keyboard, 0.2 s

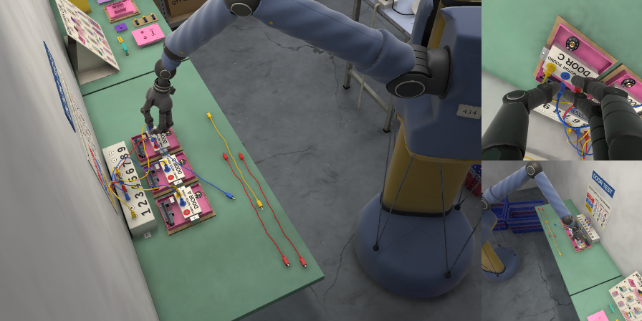R -440 1277 1216, -35 92 -17, 77 18 -62, 10, tips 0 -13 175, 15 26 178, -15 12 177. Base. Camera 1375, -6 78 63, 100 8 0

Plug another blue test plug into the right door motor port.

> d1 f1 x10
